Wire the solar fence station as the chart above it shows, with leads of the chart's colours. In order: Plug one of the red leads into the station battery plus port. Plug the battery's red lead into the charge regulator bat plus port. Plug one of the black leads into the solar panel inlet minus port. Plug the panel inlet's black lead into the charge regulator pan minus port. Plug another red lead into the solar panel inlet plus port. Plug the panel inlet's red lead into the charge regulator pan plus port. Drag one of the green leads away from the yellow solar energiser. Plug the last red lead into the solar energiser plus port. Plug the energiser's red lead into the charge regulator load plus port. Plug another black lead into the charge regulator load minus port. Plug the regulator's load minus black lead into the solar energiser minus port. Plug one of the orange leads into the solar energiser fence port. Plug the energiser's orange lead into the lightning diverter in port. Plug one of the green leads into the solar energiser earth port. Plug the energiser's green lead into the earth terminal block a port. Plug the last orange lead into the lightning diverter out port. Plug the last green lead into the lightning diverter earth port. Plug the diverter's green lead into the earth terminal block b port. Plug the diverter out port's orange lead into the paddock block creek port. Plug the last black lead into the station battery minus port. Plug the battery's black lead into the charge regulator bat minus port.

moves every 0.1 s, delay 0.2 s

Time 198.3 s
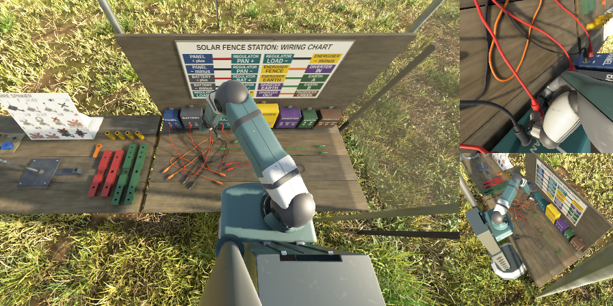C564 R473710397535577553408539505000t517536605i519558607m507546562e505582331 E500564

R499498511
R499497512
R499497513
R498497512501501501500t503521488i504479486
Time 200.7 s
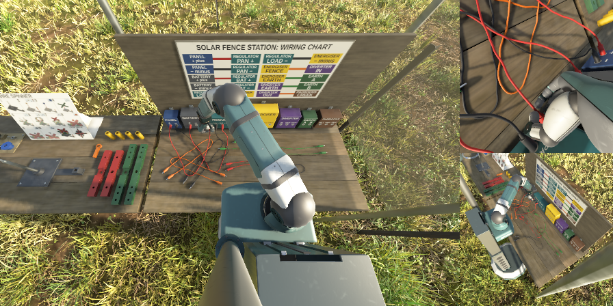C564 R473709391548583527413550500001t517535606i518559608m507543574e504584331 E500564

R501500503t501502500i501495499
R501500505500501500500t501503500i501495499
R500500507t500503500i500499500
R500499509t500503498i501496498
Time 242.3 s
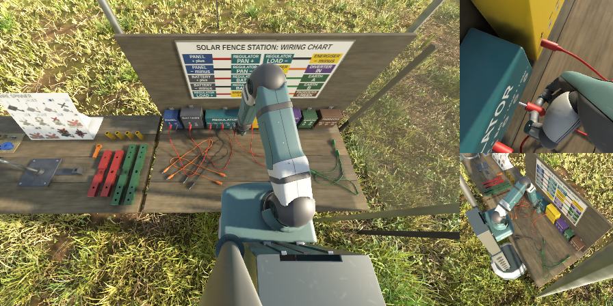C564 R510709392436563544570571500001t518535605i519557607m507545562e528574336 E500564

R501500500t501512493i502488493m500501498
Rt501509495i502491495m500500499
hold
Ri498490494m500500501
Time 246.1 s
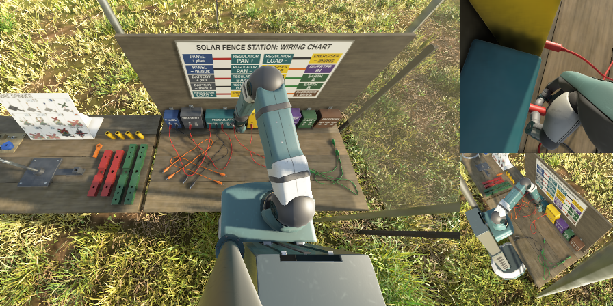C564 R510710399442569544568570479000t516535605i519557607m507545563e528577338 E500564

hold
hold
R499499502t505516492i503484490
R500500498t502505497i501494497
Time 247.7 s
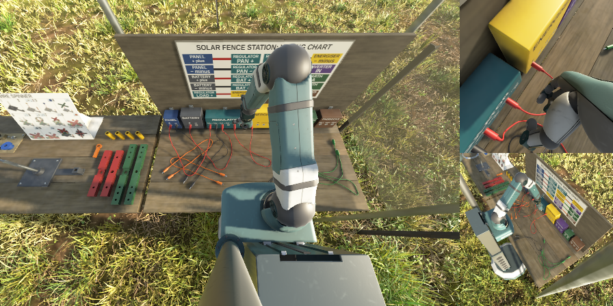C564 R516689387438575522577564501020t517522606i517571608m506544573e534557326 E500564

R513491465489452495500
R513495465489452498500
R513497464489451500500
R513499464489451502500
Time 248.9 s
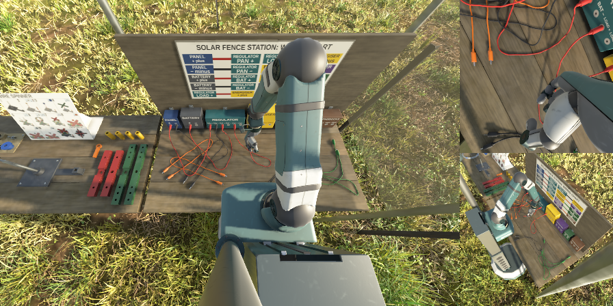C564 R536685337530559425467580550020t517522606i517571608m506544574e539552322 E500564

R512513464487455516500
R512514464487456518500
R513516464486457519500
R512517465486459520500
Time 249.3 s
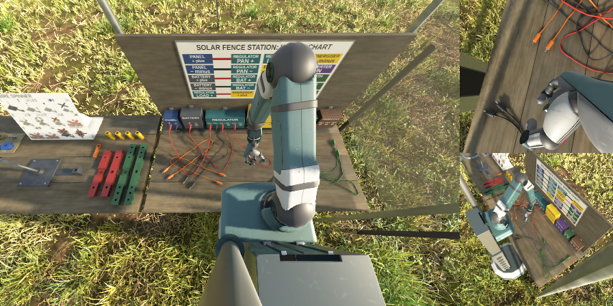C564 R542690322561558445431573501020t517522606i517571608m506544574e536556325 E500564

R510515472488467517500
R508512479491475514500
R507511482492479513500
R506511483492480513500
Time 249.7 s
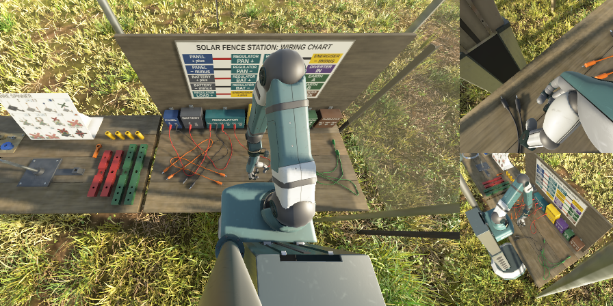C564 R546697310567567469428550452020t517522606i517571608m506544574e534561329 E500564

R507513483492481513500
R507514484492482514500
R507515484492483514500
R506514485492484514500
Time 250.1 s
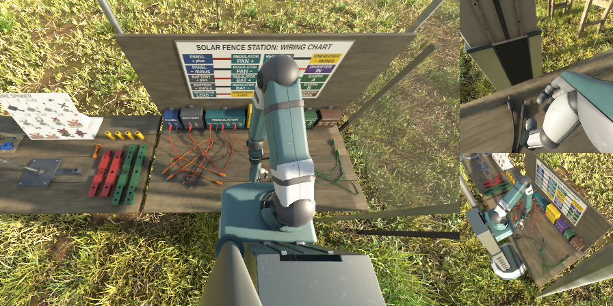C564 R549703303560577479437529428020t517522606i517571608m506544574e534567333 E500564

R505514488493486513500
R505514491494489512500
R504513493495491511500
R504512494496492509500
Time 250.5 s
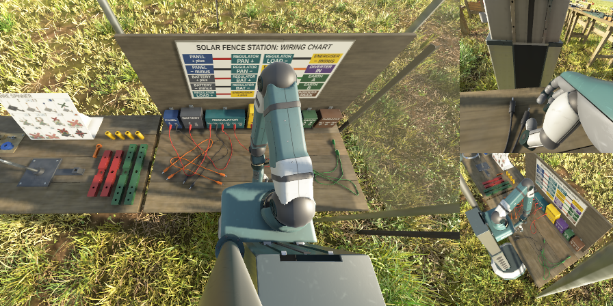C564 R551709297548586482451510413020t517522606i517571608m506544574e536574338 E500564

R502508496497495506500
hold
hold
R508503492500508498500t500498500i500502500
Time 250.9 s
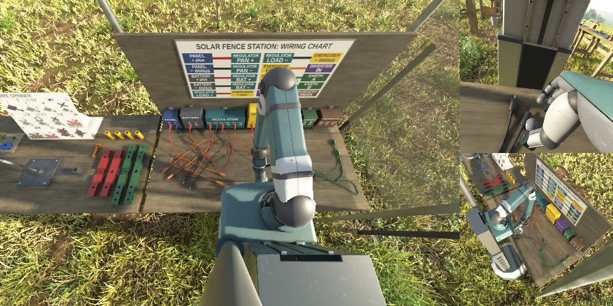C564 R551713295540590482459500409020t517522606i517571608m506544574e538579340 E500564

R516508484499516497500
R523516478497525496500
R523523478496529495500
R515524483497522496500
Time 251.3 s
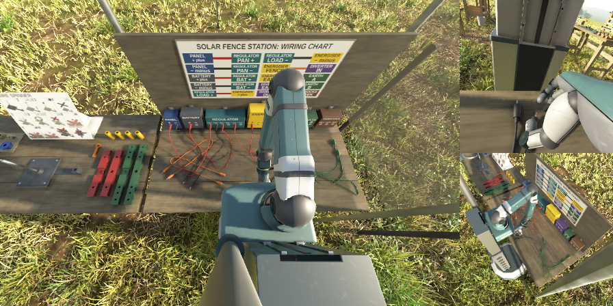C564 R556715291539589475445500416022t517521606i517572608m506544574e546582342 E500564

R506522492499511498500
R501516498
R500511500500501499500
R500505500
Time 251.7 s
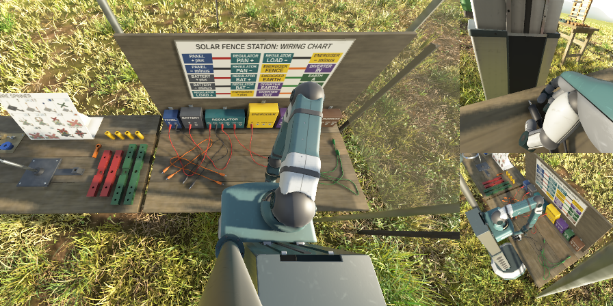C564 R561724284534586462425500434023t517521606i517573608m506544574e566594343 E500564

hold
hold
Rt500505500i500495500
hold
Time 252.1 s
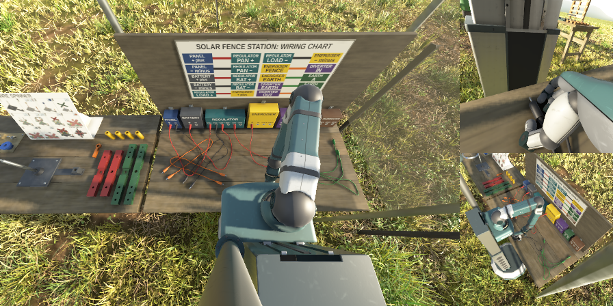C564 R561726284534586461425500434023t517521606i517572607m506544574e567597344 E500564

Ri500495500
Rt500503500i501495500
Ri501495500
Rt500502500i500495500
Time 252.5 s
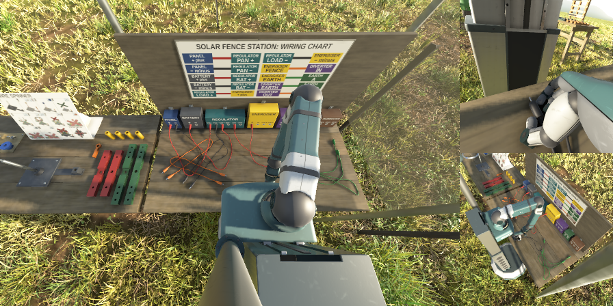C564 R561726284534586461425501434016t517525606i517567607m506544574e567597344 E500564

Rt500503500i500495500
Rt500504500i500495500
Rt500504500i500495500
Rt500499500i500499500
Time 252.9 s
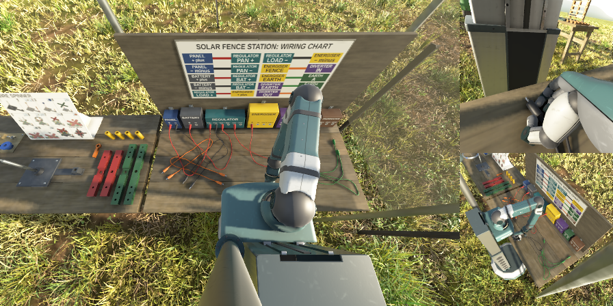C564 R561726284534586462425501434010t517528606i518561608m506544574e567597344 E500564

Rt501508496i502493495m500500499
Rt501517492i503485490m500500497
Rt502519490i503484489
Rt502512495i502489494m500500497
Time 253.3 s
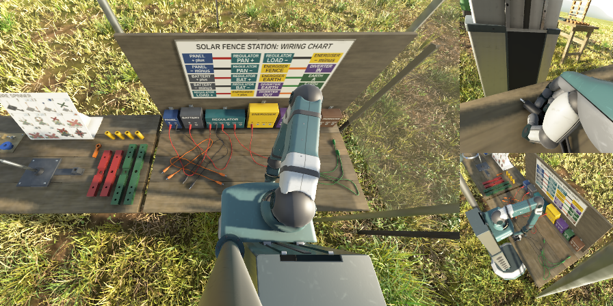C564 R561726284534586462425501434004t518532605i519557606m507544573e567597344 E500564

R500497500t502509497i500489496m500500497
R500492500t502507498i501491496m500500497
R500478502501503495500m500500497
R498459506502509486500i502490494m500500497
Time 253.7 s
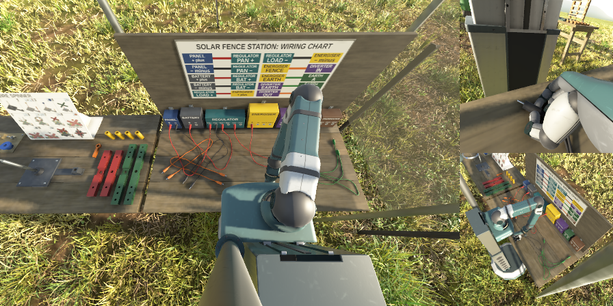C564 R561725284534586462425500434001t517534605i518557607m507544569e567596344 E500564

R496447514504516476500t501509495i502489493m500500497
R491446523506521470500t502511494i503487492m500500497
R488452531508526467500t502514492i503485490m500500497
R485459537510531468500t503516491i504483488m500501498
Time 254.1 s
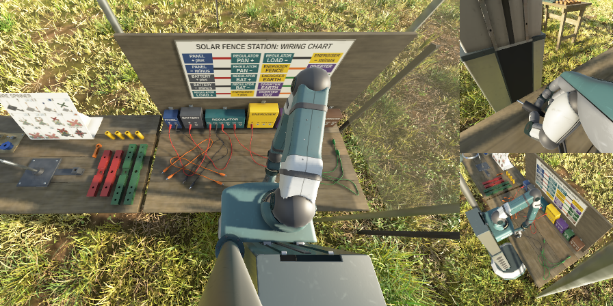C564 R560708288548578459418522447001t517534605i518557608m507544566e561579339 E500564

R484468541512536470500t503518490i504481487
R484475543513539473500t503519488i504479484m500501499
R485480543513540476500
R485484543512542479500i504480485
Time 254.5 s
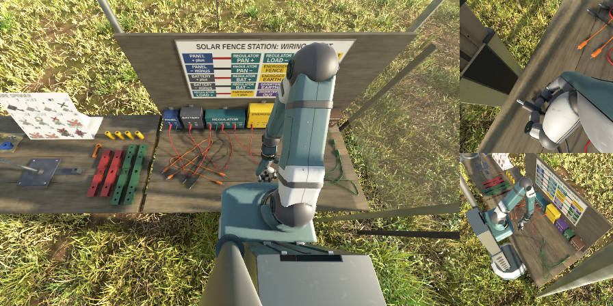C564 R554691304556561444423564492001t517535605i519557607m507545563e549557327 E500564

R485487543513543482500
R485490544513544484500
R484493544513544486500
R484496544513545488500
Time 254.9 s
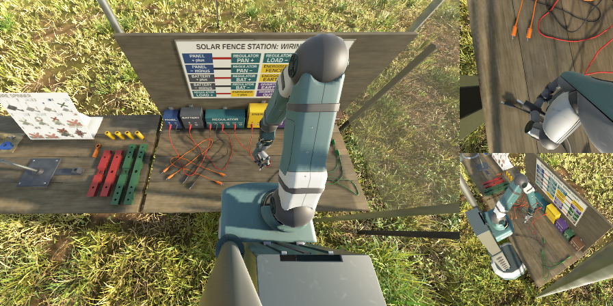C564 R548685319538558428451579537001t517535605i519557607m507545562e546549319 E500564

R484499544514545490500
R484501544514546493500
R483504545514547495500
R483507545513547497500
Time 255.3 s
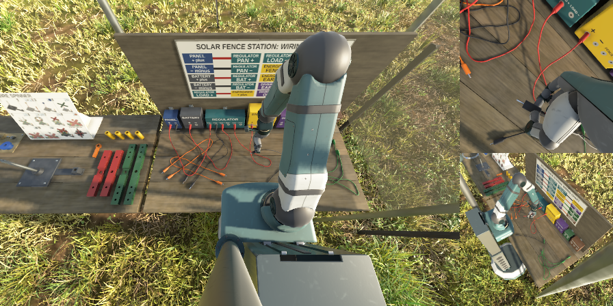C564 R539684340495570429507571570001t517535605i519557607m507545562e544547317 E500564

R483510545513547500500
R483513545514547502500
R483516544514546505500
R483520544513546508500
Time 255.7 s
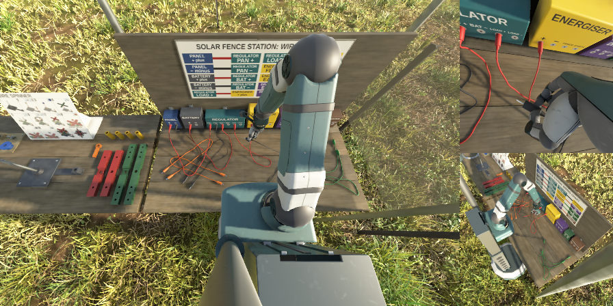C564 R531687357462580454550559563001t517535605i519557607m507545562e542549319 E500564

R486522539511541509500
R489521531509532508500
R493520523507526508500
R495519519506523508500
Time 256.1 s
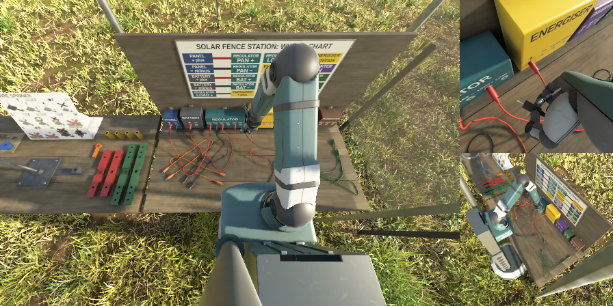C564 R523695379439579506577558528001t517535605i519557607m507545562e539557326 E500564

R495522519506523508500
R496528519506523509500
R497526515505519508500
R500514507503510504500
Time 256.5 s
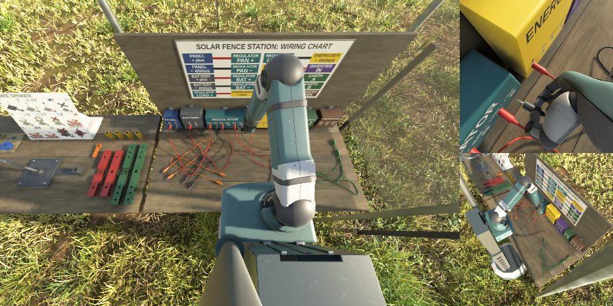C564 R520704389437570533576565507001t517535605i519557607m507545562e536566333 E500564

Rt504517490i504480485
Rt503513493i503484489m500500499
Rt503509495i502487491m500501498
Rt502506497i502490493m500500499
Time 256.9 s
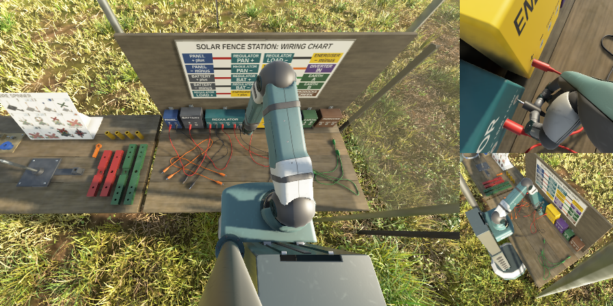C564 R520709392438565544573569500001t518535605i519557607m507545562e535573337 E500564

R500500499
R499501497m500499501
R498501499
R499501504
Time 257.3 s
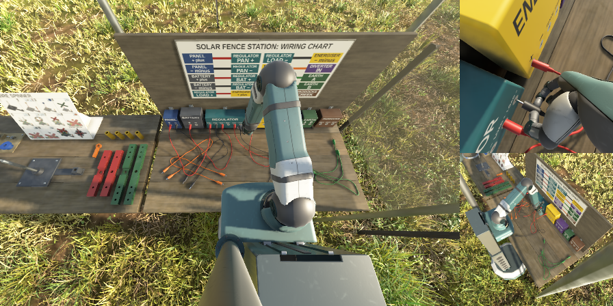C564 R520709392438565544573569500002t518535605i520557608m507545561e535573337 E500564

R501499507
R502498507
R502497506t502508496i501488492m500500501
Rt502510495i501486490
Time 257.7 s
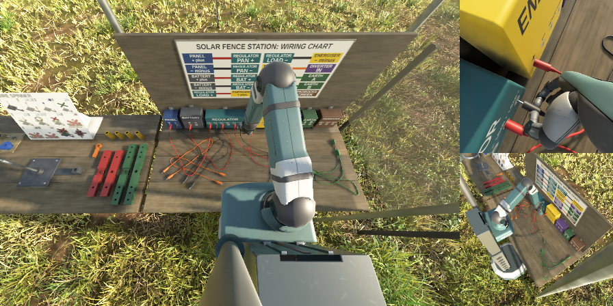C564 R520709393438565544573569500002t518535605i520557608m507545562e535573337 E500564

R501499503500500500500t503513494i503484489
Rt504515492i504483488
Rt504517491i504481486
Rt505519489i505479485
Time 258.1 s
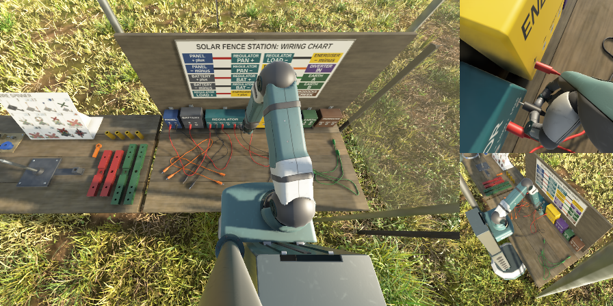C564 R520709394439566544573569500002t517535605i519557607m507545563e535573337 E500564

R499499503
R499499505
R499499508
R498499511
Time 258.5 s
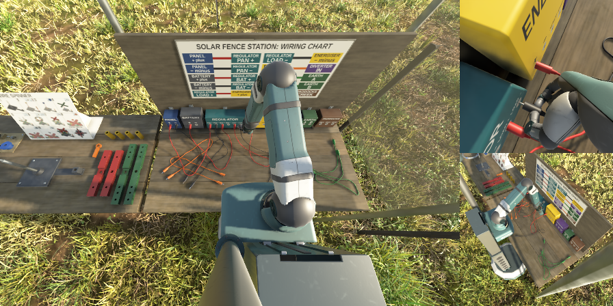C564 R520709394439566544573569500001t518535605i519557607m507545563e535573337 E500564

R498499512
R498498514
R498498514t503520488i505480485
hold
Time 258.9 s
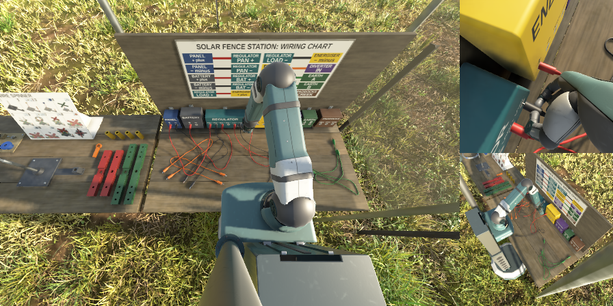C564 R520709396439566543573568499001t517535605i518557607m507545563e535574338 E500564

R498498509
hold
hold
R499499504t502510495i502488493
R500499500t501500500i500499500
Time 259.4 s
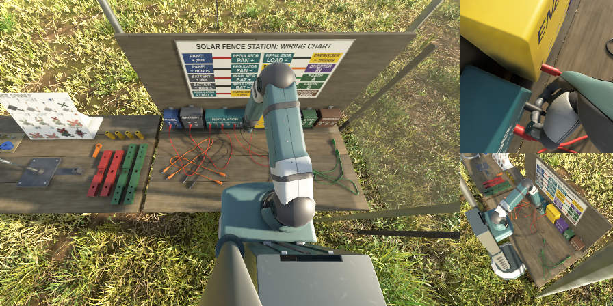C564 R520709397439566544573569499001t516536605i518557608m507545563e535574338 E500564

R500499499t500498500i500502500
R500499499500500500500t500495501i500503499
R503496497t499489500i499510499m500499503
R506491493500501500500t500488502i499513499m500499507
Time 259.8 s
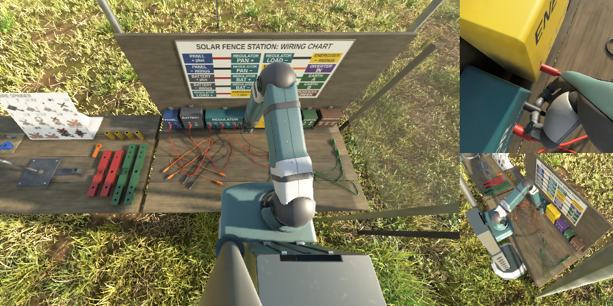C564 R520708396439565544573569499003t516535605i518559608m507545563e535574337 E500564

R509481490500502500500t501493501i499509500m500498507
R510473488500500499500t501498500i499503500m500500506
R512467485501488494500m500500505
R515466482502474489500
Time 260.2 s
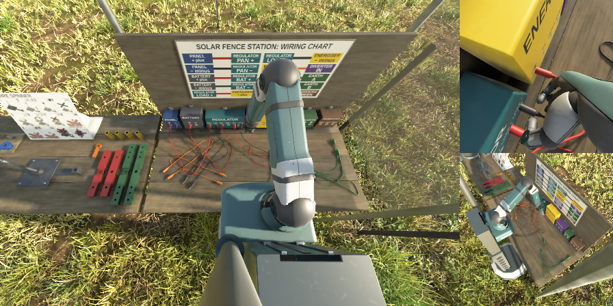C564 R522704394439565545573569498020t516523607i517571607m507543569e536569335 E500564

R517474477502464485500i500499500
R518484472502460483500
R519492469502458482500
R520497467501457481500
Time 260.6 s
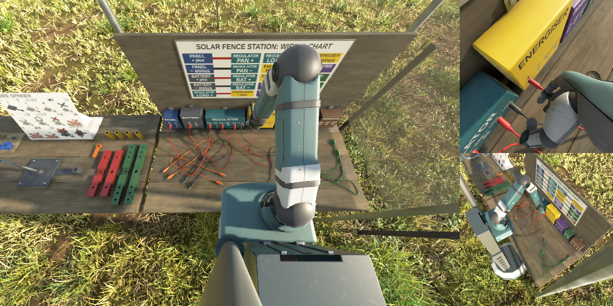C564 R527693387437571532578560518020t517523606i517571607m507543574e541557327 E500564

R520501466501457481500
R520504466501457481500
R520507466500457481500
R519509467500457481500
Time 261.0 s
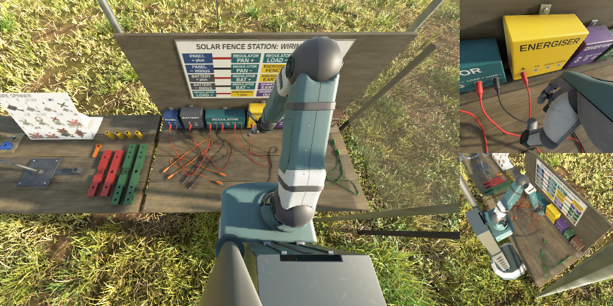C564 R537691371453588495562537569019t517523606i517570607m507543574e546552322 E500564

R518511468500458481500
R517513469500457481500
R516516471499457481500
R514517474499458482500
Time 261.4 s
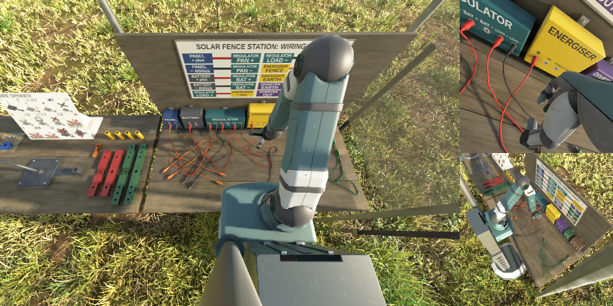C564 R545694358483596478525526593019t517523606i517570607m507543574e549551321 E500564

R510517481499464485500
R506515488500472488500
R503510494500484493500
hold
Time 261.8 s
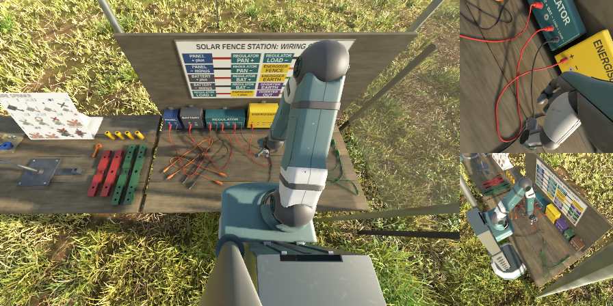C564 R553701346526594480470528591019t517523606i517570607m507543574e551555325 E500564

hold
R500500500500500500500
hold
B499500500
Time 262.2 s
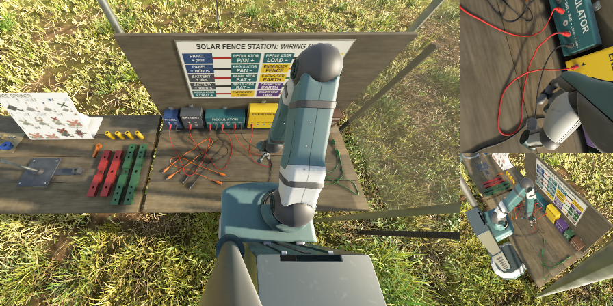C564 R554704344535592484459530586019t517523606i517570607m507543574e551557327 E500564

B492500500
R500499500 B479500500
B464500500
B451500500
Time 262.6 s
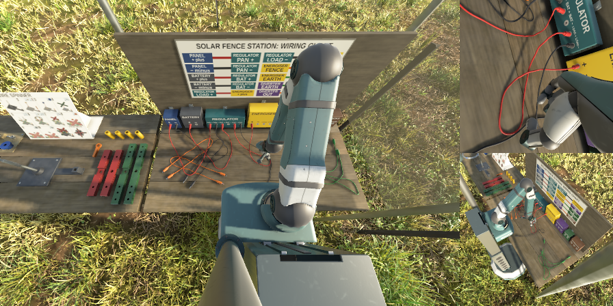C564 R554704344535592484459530586019t517523606i517570607m507543574e551557327 E500564

B442500500
B438500500
B439500500
B445500500
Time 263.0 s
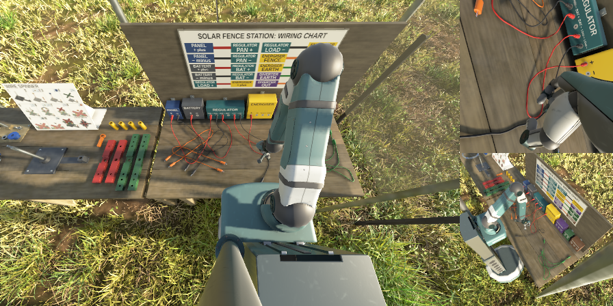C564 R554703344535592484459530586019t517523606i517570607m507543574e551557330 E500564

B454500500
B466500500
B481500500
hold
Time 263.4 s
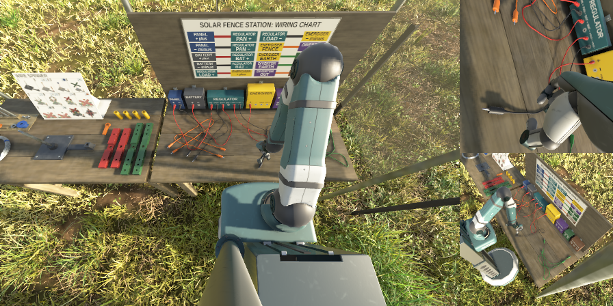C564 R554703345535593485459530586019t517523606i517570607m507543574e551557329 E500564

hold
hold
hold
hold
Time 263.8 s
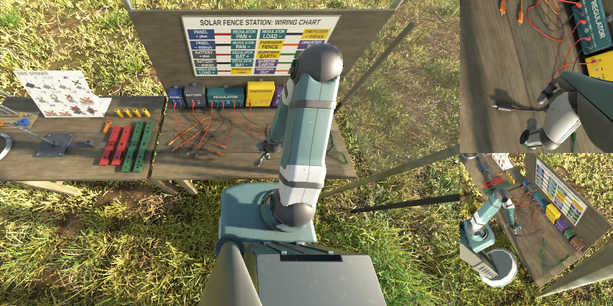C564 R554704344535592484459530586019t517523606i517570607m507543574e551557326 E500564

hold
hold
R499504497505500500500t500501500i500499500
R498510494510500499500t500504499i500496499m500500498
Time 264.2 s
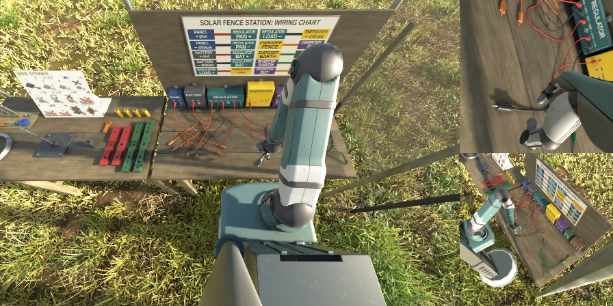C564 R554703344535592485459530586019t517523606i517570607m507543574e551557327 E500564

R498518492513499499500t500501500i500500501m500500501
R498524492516499499500i500501501
R498530491517499499500
R498533493516499499500
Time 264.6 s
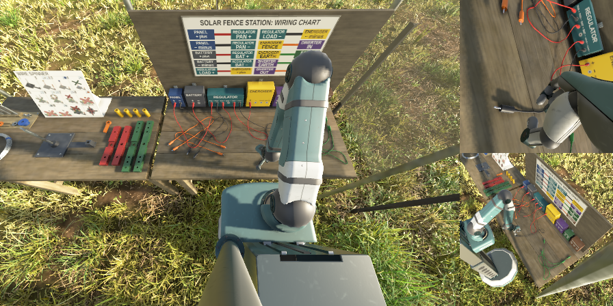C564 R554709343536593498458518589016t517525606i517569608m507543574e551564332 E500564

R499530496511500499500
R499524497506500500500
R500516499503500500500
R500510500
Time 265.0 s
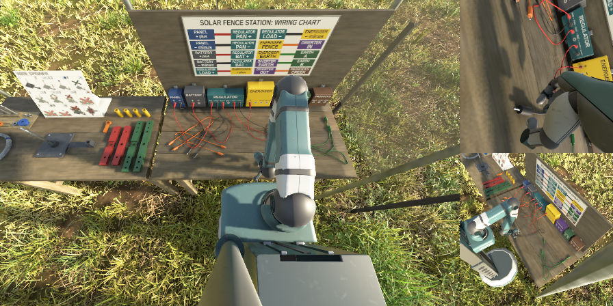C564 R553720341537592515458502591018t517524606i517570608m507543575e551589344 E500564

R500505500
hold
hold
hold
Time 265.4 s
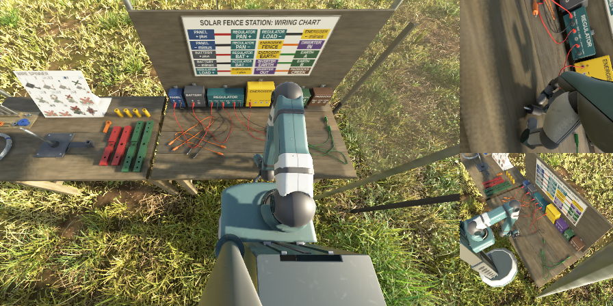C564 R553725340537591517458500591018t517524606i517570608m507543575e551596346 E500564

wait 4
Rt501504501i501495500
hold
Rt501504500i501495500
Ri500497500
Rt500502500i500498500
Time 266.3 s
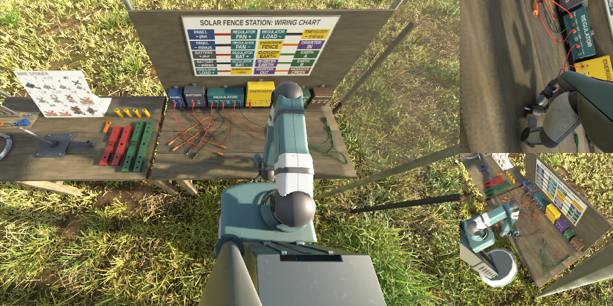C564 R553725341537591517458500591013t517527607i518566608m507543575e551596346 E500564

Rt500502500
Rt500502499i501496498m500500499
Rt501510495i502488494m500500497
Rt502516492i503484491
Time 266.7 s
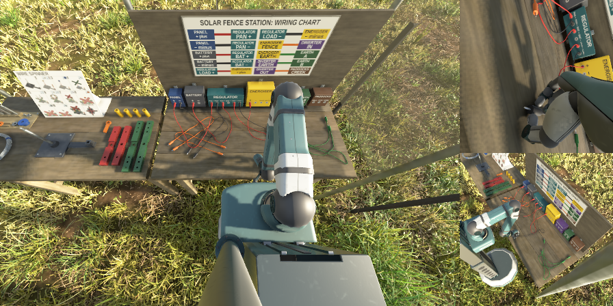C564 R553725341537591517458500591009t518530607i518563608m507543575e551596346 E500564

Rt501510495i502490495m500500497
Rt501507497i501493498m500500497
Rt500505498i499496500m500500497
R500501500t500503498i499498500m500500497
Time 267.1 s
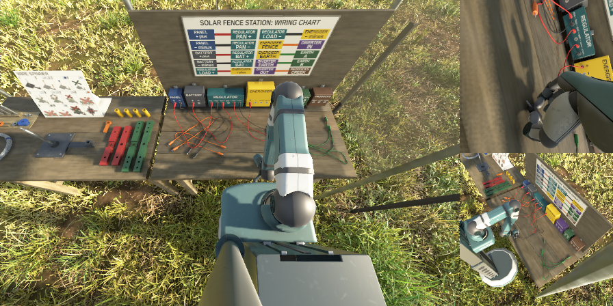C564 R553725341537591517458500591003t518533606i520558605m507543572e551596346 E500564

Rt500501499i500498500m500500497
R500501502499504503500t500499499i500499500m500500497
R499501504496511510500t500498500i500499500
R499501506495520516500m500501500
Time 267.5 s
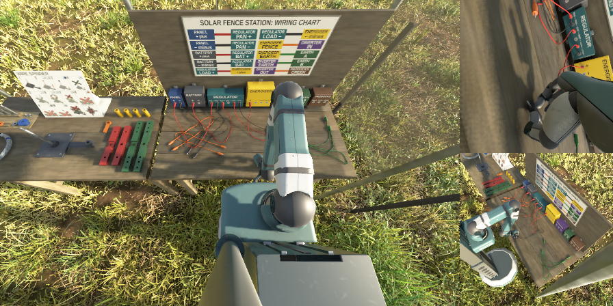C564 R553725341537591517458500591002t518534606i518559607m507543568e551596346 E500564

R499501508495527521500i500501500m500500502
R500501510496532524500t500499500m500500503
R501501510498534525500m500500503
R502500510502535524500i500499500m500500503
